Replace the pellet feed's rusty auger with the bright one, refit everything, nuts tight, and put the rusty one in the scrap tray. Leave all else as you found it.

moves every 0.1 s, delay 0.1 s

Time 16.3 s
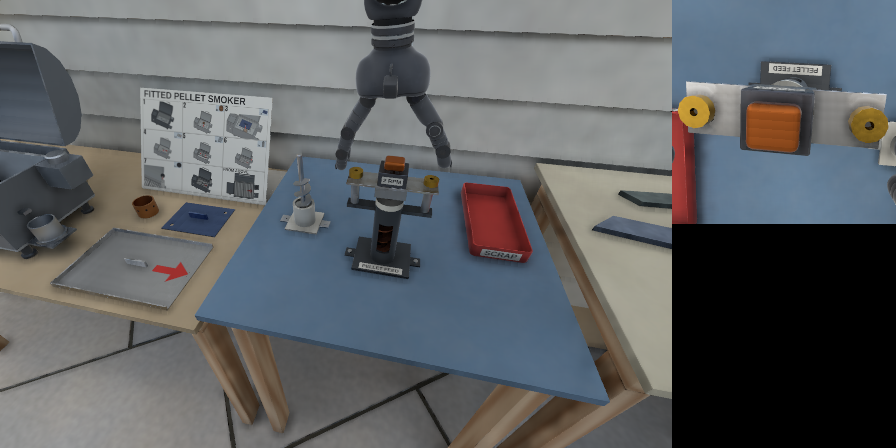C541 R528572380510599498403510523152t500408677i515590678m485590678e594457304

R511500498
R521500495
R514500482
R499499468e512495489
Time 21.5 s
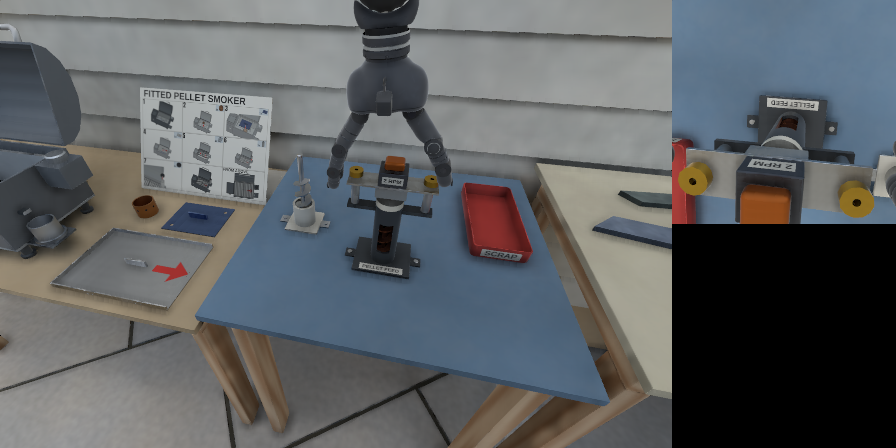C541 R524573365511599497403511522152t500408677i515590678m485589678e598454300

Ri500501500m500501500
hold
hold
hold
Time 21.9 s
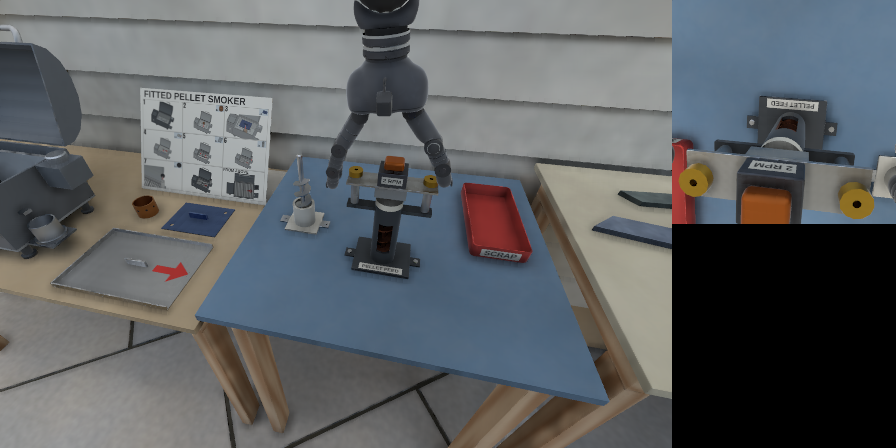C541 R524573365510599497403511522152t500408677i515591678m485591678e598454300

hold
R506499528
R513498552e485507515
R519499541500501500500e493505509
R520499512e508501497
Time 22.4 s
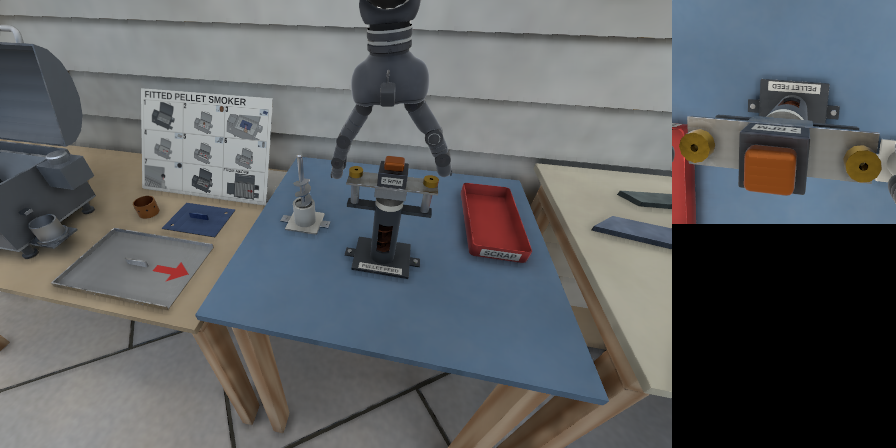C541 R526573373510599497403511522152t500408677i515591678m485591678e595456304

R511498483
R498497467
R490498458
R489499461i500489505e509495490
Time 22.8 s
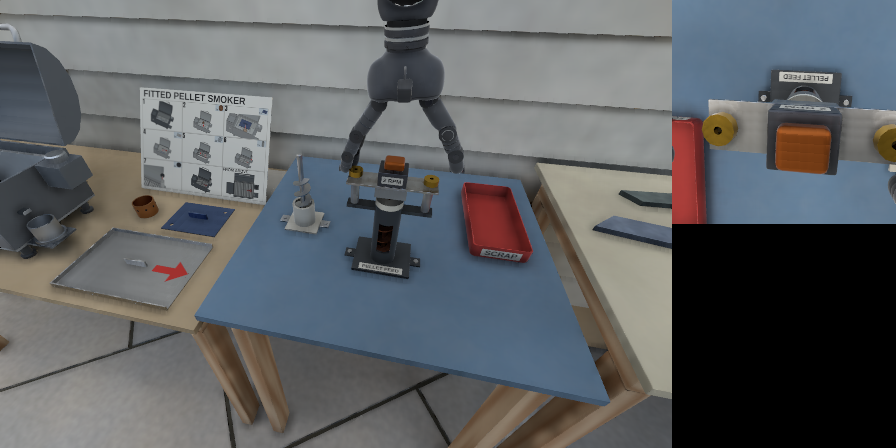C541 R532572375510599498403510524152t500408677i515599674m485591678e599455300

R484501480i500495502
R482500507i500499500m500491504
R491500536m500497501
R506500549e481507517
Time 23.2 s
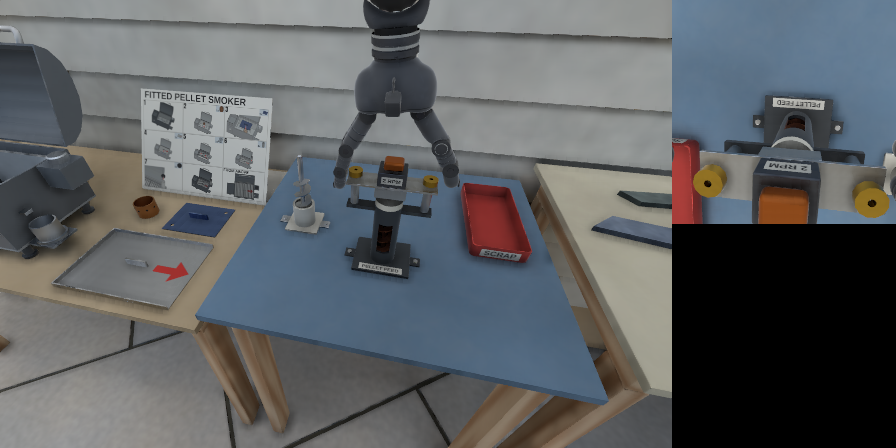C541 R526572367510599498403510523152t500408677i515589679m485591678e598454300

R518500534
R520498509m500501500
R511497483
R498498467
